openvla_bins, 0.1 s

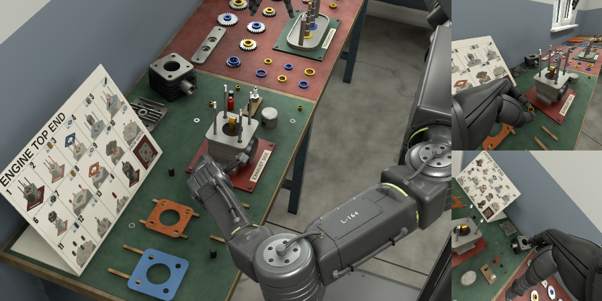R 117 -347 1440, 0 68 73, -99 -10 9, 81, tips 13 -10 103, 18 89 104, 3 90 105, -11 90 102, -24 88 86. L -8 54 1311, 43 30 85, 64 56 -52, 2, tips 12 -30 105, 13 -49 105, 5 -38 54, -8 -35 48, -18 -35 44. Base. Camera 1954, 1 -68 -73

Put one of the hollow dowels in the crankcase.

128 128 128 128 128 128 255 128 128 128 128 128 128 128 128 128 128 128 128 128 128 128 132 110 131 128 127 127 0 128 128 128 128 128 128 128 128 128 128 128 128 128 128 128 128 128 128
